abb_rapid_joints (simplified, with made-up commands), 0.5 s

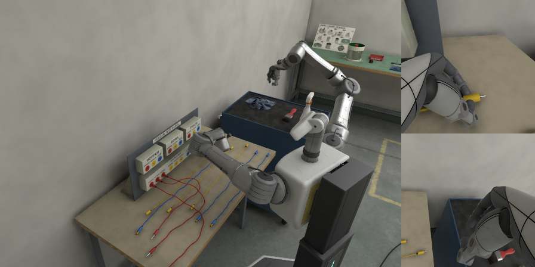R joints 104 87 -64 88 -88 89 -133, 596 -354 462, 5 16 -99, 96 -29 0, 9, tips 17 32 122, 18 69 124, 6 47 80, -10 43 72. L joints 90 24 -99 73 -136 44 -46, 755 -86 6, 24 -54 -81, -92 -40 0, 0, tips 18 -38 121, 19 -62 122, 7 -47 70, -11 -45 62. Torso joints 654. Base. Camera -469 951 1171, 67 -50 -54, -59 -80 1
T_ROB_R: MoveAbsJ [103.8,86.6,-63.6,87.9,-88.4,89.2,-133.4], v10, fine, tool0;
T_ROB_R: g_MoveTo 9.4;
T_ROB_R: Set_thumb [16.7,32.4,122.0];
T_ROB_R: Set_index [18.0,69.4,123.5];
T_ROB_R: Set_middle [6.4,46.7,80.3];
T_ROB_R: Set_ring [-10.5,43.3,71.7];
T_ROB_L: MoveAbsJ [90.0,24.0,-98.9,72.5,-136.2,44.0,-45.8], v10, fine, tool0;
T_ROB_L: g_MoveTo 0.1;
T_ROB_L: Set_thumb [17.8,-38.4,120.9];
T_ROB_L: Set_index [19.0,-62.4,121.9];
T_ROB_L: Set_middle [6.8,-46.9,69.8];
T_ROB_L: Set_ring [-10.6,-44.8,62.4];
Set_torso [653.6];
Set_base [0.0,0.0,0.0];

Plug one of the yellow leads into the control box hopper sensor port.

T_ROB_R: g_MoveTo 9.2;
T_ROB_R: Set_thumb [16.6,32.6,122.0];
T_ROB_R: Set_index [17.9,68.9,123.4];
T_ROB_R: Set_middle [6.2,47.2,80.1];
T_ROB_R: Set_ring [-10.5,43.3,71.8];
T_ROB_L: MoveAbsJ [92.6,28.1,-97.3,80.2,-133.8,55.0,-37.9], v100, fine, tool0;
T_ROB_L: g_MoveTo 0.0;
T_ROB_L: Set_thumb [17.8,-41.3,120.1];
T_ROB_L: Set_index [20.0,-59.5,121.1];
T_ROB_L: Set_middle [6.8,-47.9,67.8];
T_ROB_L: Set_ring [-10.7,-47.2,60.2];
